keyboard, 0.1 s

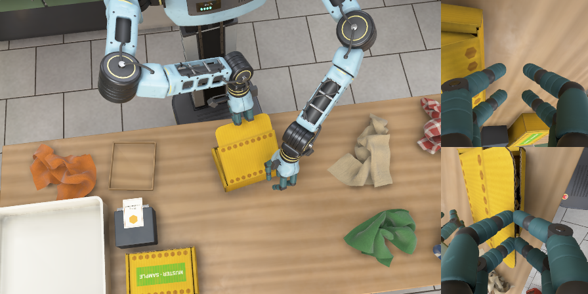R 41 1204 512, 7 97 -21, -31 22 92, 0, tips 18 -8 131, 19 5 131, -19 4 130, -19 -4 130. L 153 1302 344, -17 94 -29, 46 -18 -87, 18, tips 19 17 131, 19 -17 131, -19 -17 131, -19 17 131. Base. Camera 1411, -2 94 33, 100 2 0

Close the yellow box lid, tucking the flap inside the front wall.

R> middle 0 1 0 ring 0 -1 0 L> a9 f10 s4 i1 e2
